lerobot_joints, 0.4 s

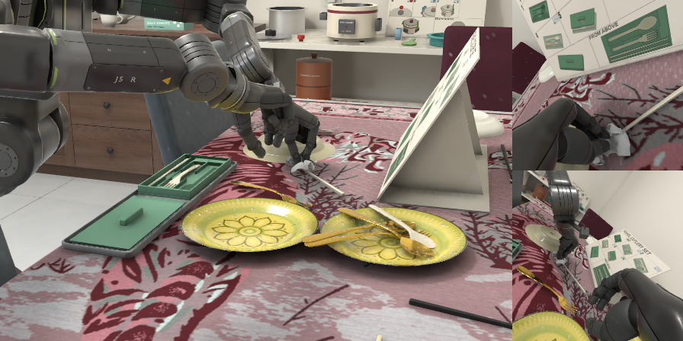R joints 80 81 -85 114 114 -30 -38, 461 -255 888, 21 27 -94, 58 74 34, 18, tips 15 31 124, 24 64 125, 7 63 125, -10 41 66, -21 39 59. L joints 87 17 -104 95 43 -85 110, 527 40 767, 1 0 -100, -93 -38 -1, 0, tips 19 -40 125, 26 -51 126, 6 -43 123, -10 -43 56, -22 -42 51. Torso joints 228. Base. Camera 479 -1302 1197, -3 95 -32, 100 3 -1
{"right_j1.pos": 79.9, "right_j2.pos": 80.5, "right_j3.pos": -84.7, "right_j4.pos": 114.2, "right_j5.pos": 114.3, "right_j6.pos": -29.6, "right_j7.pos": -37.9, "right_grip.pos": 18, "right_thumb_x.pos": 14.8, "right_thumb_y.pos": 30.6, "right_thumb_z.pos": 124.1, "right_index_x.pos": 24.1, "right_index_y.pos": 63.5, "right_index_z.pos": 125.4, "right_middle_x.pos": 6.7, "right_middle_y.pos": 63.1, "right_middle_z.pos": 125.0, "right_ring_x.pos": -9.6, "right_ring_y.pos": 40.5, "right_ring_z.pos": 65.6, "right_little_x.pos": -20.9, "right_little_y.pos": 39.3, "right_little_z.pos": 59.3, "left_j1.pos": 87.1, "left_j2.pos": 16.6, "left_j3.pos": -104.4, "left_j4.pos": 94.6, "left_j5.pos": 43.3, "left_j6.pos": -84.6, "left_j7.pos": 109.9, "left_grip.pos": 0, "left_thumb_x.pos": 19.0, "left_thumb_y.pos": -39.8, "left_thumb_z.pos": 125.3, "left_index_x.pos": 25.6, "left_index_y.pos": -51.0, "left_index_z.pos": 126.0, "left_middle_x.pos": 5.9, "left_middle_y.pos": -43.3, "left_middle_z.pos": 123.2, "left_ring_x.pos": -10.4, "left_ring_y.pos": -42.9, "left_ring_z.pos": 56.1, "left_little_x.pos": -21.9, "left_little_y.pos": -41.7, "left_little_z.pos": 51.0, "t1.pos": 227.6, "forward.pos": 0.0, "left.pos": 0.0, "turn_left.pos": 0.0}

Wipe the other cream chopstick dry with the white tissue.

{"right_j1.pos": 79.8, "right_j2.pos": 80.5, "right_j3.pos": -84.7, "right_j4.pos": 114.1, "right_j5.pos": 114.3, "right_j6.pos": -29.6, "right_j7.pos": -38.0, "right_grip.pos": 19, "right_thumb_x.pos": 14.9, "right_thumb_y.pos": 29.9, "right_thumb_z.pos": 124.0, "right_index_x.pos": 24.1, "right_index_y.pos": 63.6, "right_index_z.pos": 125.4, "right_middle_x.pos": 7.1, "right_middle_y.pos": 63.1, "right_middle_z.pos": 125.1, "right_ring_x.pos": -9.6, "right_ring_y.pos": 39.9, "right_ring_z.pos": 65.0, "right_little_x.pos": -20.7, "right_little_y.pos": 39.3, "right_little_z.pos": 59.3, "left_j1.pos": 86.9, "left_j2.pos": 13.5, "left_j3.pos": -103.9, "left_j4.pos": 90.8, "left_j5.pos": 44.1, "left_j6.pos": -84.4, "left_j7.pos": 109.1, "left_grip.pos": 0, "left_thumb_x.pos": 16.0, "left_thumb_y.pos": -51.9, "left_thumb_z.pos": 121.3, "left_index_x.pos": 22.5, "left_index_y.pos": -42.9, "left_index_z.pos": 123.2, "left_middle_x.pos": 5.9, "left_middle_y.pos": -42.8, "left_middle_z.pos": 122.9, "left_ring_x.pos": -10.5, "left_ring_y.pos": -43.0, "left_ring_z.pos": 55.8, "left_little_x.pos": -21.3, "left_little_y.pos": -41.0, "left_little_z.pos": 51.2, "t1.pos": 227.7, "forward.pos": 0.0, "left.pos": -0.1, "turn_left.pos": 0.0}
